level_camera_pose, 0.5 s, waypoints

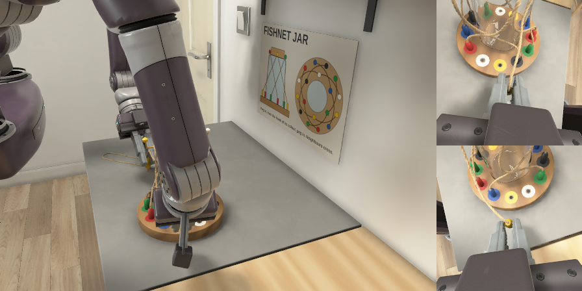R -65 397 529, -14 79 59, 98 0 22, 12. L -170 395 775, 33 71 -62, -88 -1 -48, 12. Base. Camera 487, 0 42 91, 100 0 0
R484599382486579559598500522012 L457599444533571438412499452012 B500500500

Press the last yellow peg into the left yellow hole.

R483603397490579560598499517000 L468603433539571442418499443000
